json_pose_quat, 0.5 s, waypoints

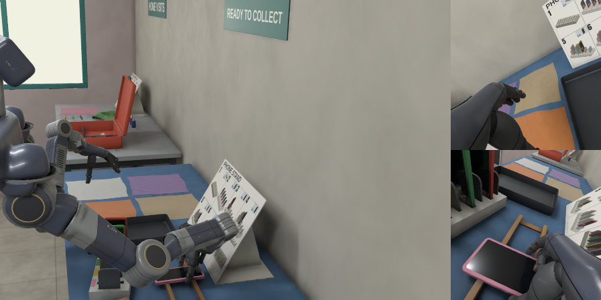R 524 -23 25, -33 5 -94, 16 99 -1, 51, tips 15 2 124, 15 92 125, 6 44 74, -10 40 66, -21 39 59. L 399 450 202, 17 3 -98, -97 -17 -17, 96, tips 15 12 123, 21 -106 124, 4 -106 125, -13 -107 122, -28 -104 102. Base. Camera -23 -1289 820, 45 85 -28, 89 -46 4
{"right": {"position": [0.524, -0.023, 0.025], "rotation": [0.171, -0.078, -0.982, -0.010], "gripper": 0.051, "thumb": [0.015, 0.002, 0.124], "index": [0.015, 0.092, 0.125], "middle": [0.006, 0.044, 0.074], "ring": [-0.010, 0.040, 0.066], "little": [-0.021, 0.039, 0.059]}, "left": {"position": [0.399, 0.450, 0.202], "rotation": [0.067, -0.764, 0.640, -0.055], "gripper": 0.096, "thumb": [0.015, 0.012, 0.123], "index": [0.021, -0.106, 0.124], "middle": [0.004, -0.106, 0.125], "ring": [-0.013, -0.107, 0.122], "little": [-0.028, -0.104, 0.102]}, "base": [0.000, 0.000, 0.000]}

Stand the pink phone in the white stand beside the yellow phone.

{"right": {"gripper": 0.032, "thumb": [0.016, 0.020, 0.124], "index": [0.016, 0.075, 0.125], "middle": [0.006, 0.044, 0.073], "ring": [-0.010, 0.040, 0.065], "little": [-0.021, 0.039, 0.058]}}
